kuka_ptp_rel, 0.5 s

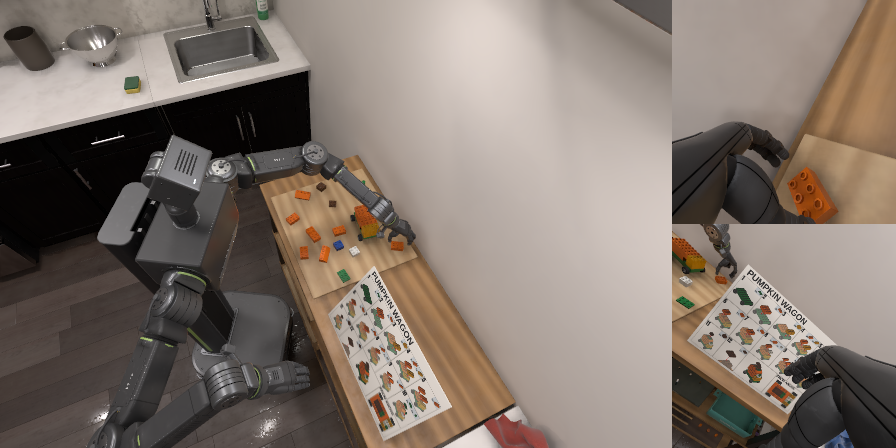R joints 122 100 -90 131 -78 80 -170, 360 -339 1152, 0 0 -100, 91 42 0, 81, tips 13 -10 103, 18 89 104, 3 90 105, -11 90 102, -24 88 86. L joints 81 36 -102 67 62 -42 49, 679 239 877, 0 0 -100, -100 -1 0, 60, tips 13 -3 104, 19 -76 105, 5 -76 105, -8 -34 55, -18 -33 50. Torso joints 741. Base. Camera 480 -497 2068, -4 55 -83, 99 10 2

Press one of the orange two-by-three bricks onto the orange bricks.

L: PTP_REL {A1 -2.83, A2 -1.10, A3 0.09, A4 -2.22, A5 -1.84, A6 2.28, A7 0.85}
L: GRIP(48.3)
L: SET_thumb({thumb_x 0.1, thumb_y -6.5, thumb_z -0.2})
L: SET_index({index_x 1.0, index_y 5.7, index_z 0.0})
L: SET_middle({middle_x 0.0, middle_y 4.8, middle_z 0.0})
